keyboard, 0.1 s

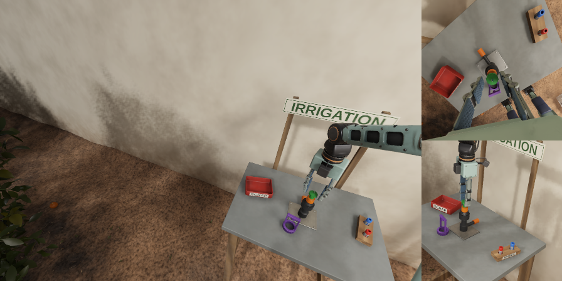R 410 604 458, 1 100 0, 71 -1 -71, 46. Base. Camera 1554, 0 61 79, 100 0 0

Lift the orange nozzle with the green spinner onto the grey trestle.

> f10
